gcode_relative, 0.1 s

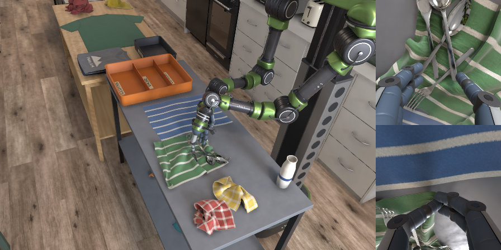R 506 -98 25, 0 21 -98, -100 8 2, 0, tips 0 -3 142, 12 3 144, -12 5 144. L 607 13 54, 0 0 -100, 89 46 0, 54, tips 0 38 152, 12 -33 153, -12 -33 153. Base. Camera 1150 924 1083, -35 -67 -65, -90 42 5

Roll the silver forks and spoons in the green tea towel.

T2 G91 G1 X0.0 Y0.0 Z0.0 A0.0 B0.0 C0.0 S122.3
T2 M100 (thumb) 0.0 -1.4 1.3
T2 M100 (index) 0.0 -1.0 0.2
